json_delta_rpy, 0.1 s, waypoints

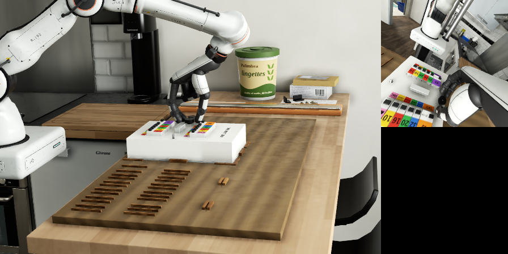R 581 196 100, 0 -1 -100, -98 22 0, 36, tips 21 39 176, 34 97 177, 9 96 177, -14 58 85, -31 57 77. Base. Camera 1034 -1577 544, -24 94 -25, 97 24 -4

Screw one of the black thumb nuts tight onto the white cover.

{"arm": {"position": {"x": 0.0, "y": 1.9, "z": -0.4}, "rotation": {"roll": 0.0, "pitch": 0.1, "yaw": 19.5}, "grip": 0.26, "thumb": {"thumb_x": 0.1, "thumb_y": -0.2, "thumb_z": 0.0}, "index": {"index_x": -0.5, "index_y": -1.6, "index_z": 1.0}, "middle": {"middle_x": 0.3, "middle_y": -0.4, "middle_z": 0.5}, "ring": {"ring_x": 0.0, "ring_y": -1.0, "ring_z": 5.0}, "little": {"little_x": 1.0, "little_y": -0.9, "little_z": 4.3}}, "base": {"forward": -0.1, "left": -0.2, "turn_left": 0.0}}
